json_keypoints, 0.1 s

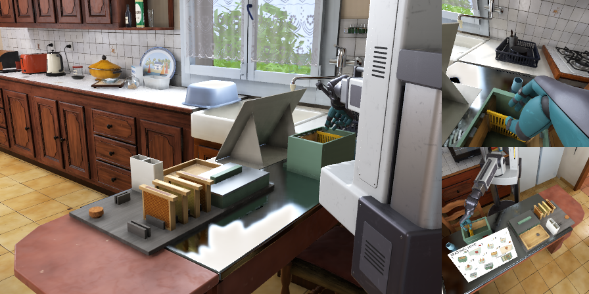R 714 -111 155, 40 23 -89, 45 -89 -3, 18, tips 15 31 122, 24 64 123, 6 64 123, -9 31 77, -18 33 68. Base. Camera -732 641 550, 93 -21 -29, -22 -98 0
{"arm": {"points": [665.9, -138.5, 261.8, 705.2, -94.1, 155.8, 722.2, -128.2, 154.7], "thumb": [14.7, 30.7, 121.7], "index": [23.7, 63.5, 122.6], "middle": [6.5, 64.1, 122.9], "ring": [-8.6, 31.4, 77.3], "little": [-18.2, 32.6, 68.1]}, "base": [0.0, 0.0, 0.000]}

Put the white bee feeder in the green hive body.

{"arm": {"points": [666.1, -138.3, 269.0, 705.4, -93.7, 163.0, 722.6, -128.0, 161.9], "thumb": [14.7, 30.8, 121.7], "index": [23.7, 63.6, 122.6], "middle": [6.7, 64.1, 123.1], "ring": [-8.6, 31.5, 77.3], "little": [-18.1, 32.3, 70.6]}, "base": [-0.1, -0.2, 0.000]}
